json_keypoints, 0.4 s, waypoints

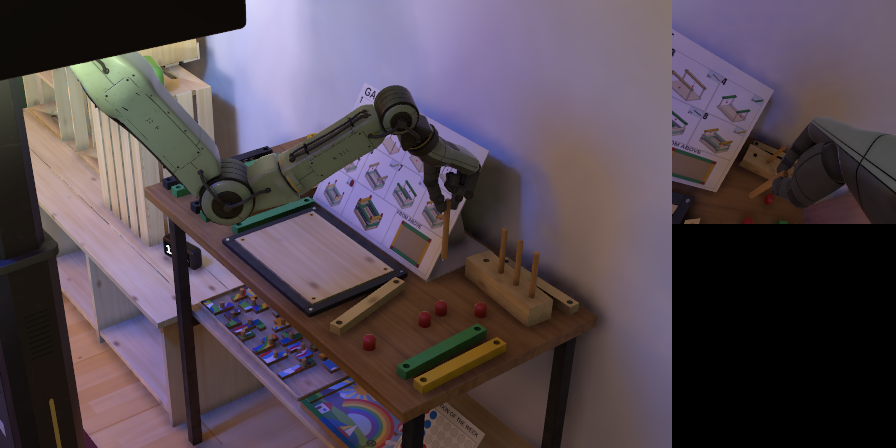R 659 -292 228, 1 0 -100, 96 -28 1, 0, tips 19 43 148, 22 69 150, 8 54 76, -14 52 67. Base. Camera -607 -1615 1289, 51 68 -52, 80 -60 0
{"arm": {"points": [658.0, -292.2, 348.3, 649.8, -289.2, 228.2, 669.0, -294.8, 228.4], "thumb": [19.3, 43.4, 148.4], "index": [21.9, 69.0, 150.3], "middle": [8.1, 54.4, 75.9], "ring": [-13.5, 52.1, 67.4]}, "base": [0.0, 0.0, 0.000]}

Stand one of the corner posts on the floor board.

{"arm": {"points": [669.8, -288.5, 341.6, 660.3, -285.9, 221.6, 679.5, -291.5, 221.6], "thumb": [21.2, 56.2, 144.5], "index": [23.9, 56.8, 146.4], "middle": [8.1, 54.0, 76.0], "ring": [-13.5, 52.1, 67.5]}, "base": [-1.7, 0.0, 0.000]}
